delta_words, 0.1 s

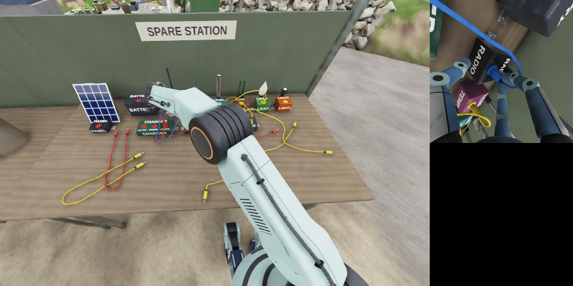R -226 488 625, -5 67 74, -4 -74 67, 42, tips 0 -67 147, 7 5 146, -9 7 147. Base. Head -3 54. Camera 582, 0 81 58, 100 0 0

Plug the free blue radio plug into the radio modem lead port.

R up 1 away 2 tipnear 1 close 1t500500500i487483489m511486491 B500500500 E500499
